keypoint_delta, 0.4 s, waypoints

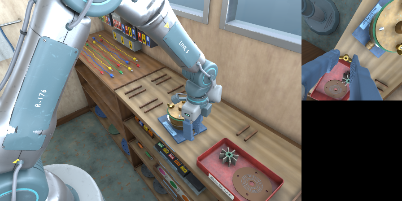R 112 559 494, 0 100 0, 62 0 78, 31. Base. Camera 676, -5 64 77, 100 8 0

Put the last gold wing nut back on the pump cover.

R486462538515499498484499503
